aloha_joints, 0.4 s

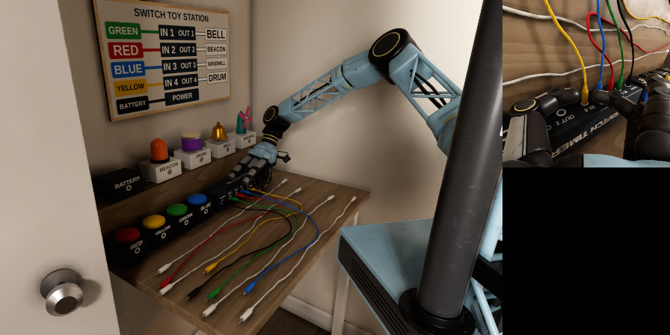R joints 11 63 44 80 -8 63 -111, 720 306 37, -39 41 -83, -58 59 56, 19, tips 0 -23 158, 30 109 169, 0 19 160, -30 110 168. Torso joints 438. Base. Camera -346 504 528, 92 -17 -35, -18 -98 0
[0.195, 1.099, 0.761, 1.392, -0.143, 1.098, -1.942, 0.12, 0.000, -0.023, 0.158, 0.030, 0.109, 0.169, 0.000, 0.019, 0.160, -0.030, 0.110, 0.168, 0.438, 0.000, 0.000, 0.000]

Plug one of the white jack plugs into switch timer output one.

[0.197, 1.096, 0.762, 1.394, -0.143, 1.100, -1.942, 0.12, 0.000, -0.022, 0.158, 0.030, 0.124, 0.157, 0.000, 0.020, 0.160, -0.030, 0.124, 0.158, 0.438, 0.000, 0.000, 0.000]
